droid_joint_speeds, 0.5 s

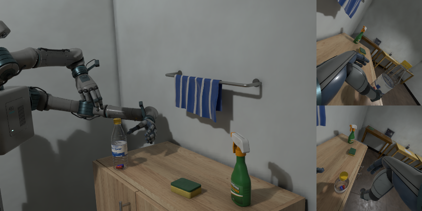R joints 138 18 73 100 57 124 -92, 489 -14 283, 16 11 -98, 55 -84 -1, 55, tips 15 12 122, 24 83 123, 6 83 123, -8 31 78, -18 32 70. L joints 65 38 116 52 124 88 144, 619 119 122, -52 -82 -23, -85 53 0, 90, tips 15 5 122, 21 -99 120, 4 -101 123, -12 -101 119, -28 -98 100. Torso joints 722. Camera 946 -1312 561, -16 97 -21, 99 15 -5

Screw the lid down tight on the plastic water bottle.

done
